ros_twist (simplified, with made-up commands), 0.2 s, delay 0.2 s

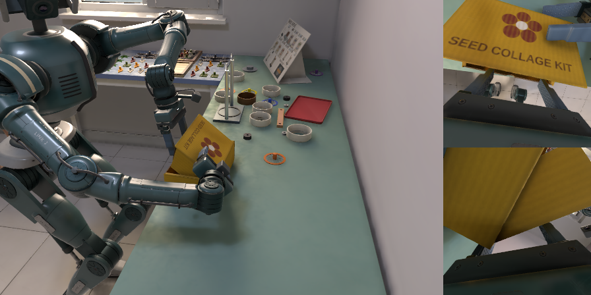R 564 -86 856, -18 97 -17, -66 1 75, 82. L 442 -43 881, 20 0 -98, -4 -100 -1, 94. Base. Camera 772 -913 1415, -19 84 -51, 98 22 0

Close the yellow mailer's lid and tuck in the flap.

right_twist: {linear: {x: -0.004, y: 0.000, z: -0.002}, angular: {x: -0.08, y: -0.11, z: 0.08}}
right_gripper: {position: 0.082}
left_twist: {linear: {x: -0.002, y: 0.000, z: -0.026}, angular: {x: 0.00, y: 0.01, z: -0.01}}
left_gripper: {position: 0.094}
cmd_vel: {linear: {x: 0.000, y: 0.000}, angular: {z: 0.00}}
